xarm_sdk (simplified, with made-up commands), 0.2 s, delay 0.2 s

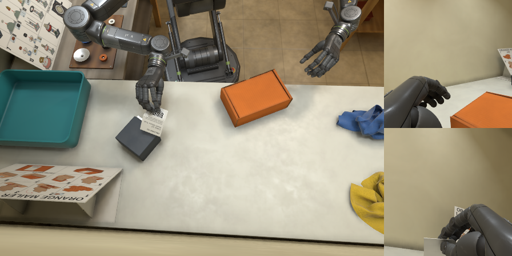R 610 -288 945, 81 -9 -58, 48 -47 74, 0, tips 15 46 123, 24 53 125, 5 59 125, -12 54 120, -27 55 109. L 544 271 907, 18 -74 -65, -81 26 -52, 70, tips 15 -5 125, 21 -89 125, 4 -89 126, -12 -90 121, -27 -92 108. Base. Camera 1016 -222 1709, -38 4 -93, 21 98 -4
right.set_servo_cartesian([610.1, -287.6, 945.1, 127.9, -19.5, 68.7])
right.set_gripper_position(0)
right.move_thumb(15.2, 45.8, 122.8)
right.move_index(24.4, 53.3, 125.1)
right.move_middle(4.5, 58.5, 124.5)
right.move_ring(-12.4, 54.3, 120.0)
right.move_little(-27.4, 55.1, 108.7)
left.set_servo_cartesian([543.5, 270.6, 906.8, -140.9, -33.8, -132.3])
left.set_gripper_position(616)
left.move_thumb(15.0, -4.7, 124.7)
left.move_index(20.9, -89.3, 125.4)
left.move_middle(3.5, -89.1, 125.5)
left.move_ring(-12.2, -89.7, 121.3)
left.move_little(-27.4, -91.7, 108.3)
base.move(0.0, 0.0, 0.0)

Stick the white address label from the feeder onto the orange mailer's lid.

right.set_servo_cartesian([601.5, -185.0, 950.3, 128.0, -19.5, 80.2])
right.move_thumb(20.1, 66.8, 112.8)
right.move_index(19.8, 37.3, 117.3)
right.move_middle(4.6, 51.1, 121.2)
right.move_ring(-12.4, 54.0, 119.9)
right.move_little(-27.4, 54.9, 108.6)
left.set_servo_cartesian([556.8, 253.9, 916.1, -166.6, -24.5, -137.6])
left.set_gripper_position(615)
left.move_index(20.8, -88.8, 125.4)
left.move_middle(3.5, -89.3, 125.5)
left.move_ring(-12.1, -89.4, 121.2)
left.move_little(-27.3, -91.7, 108.5)
base.move(0.1, 0.0, 0.0)
